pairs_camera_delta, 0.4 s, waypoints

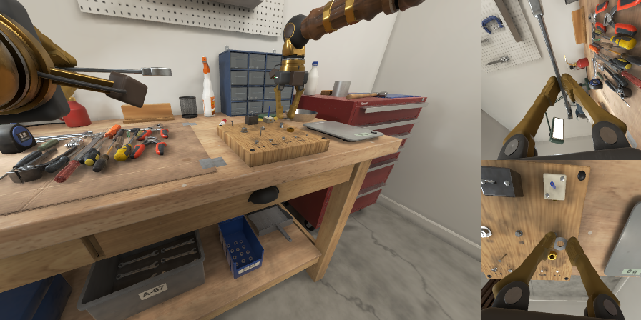R 147 -150 519, -1 88 47, 98 -9 19, 20. L -230 -117 207, -44 -40 80, -1 89 45, 4. Camera 172, 1 -90 -44

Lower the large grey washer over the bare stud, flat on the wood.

R: position x=-10 y=+10 z=+1 rotation rx=-0.1 ry=-0.1 rz=+0.1 grip=-1 | L: position x=+0 y=+0 z=+0 rotation rx=+0.1 ry=+0.0 rz=-0.1 grip=-4
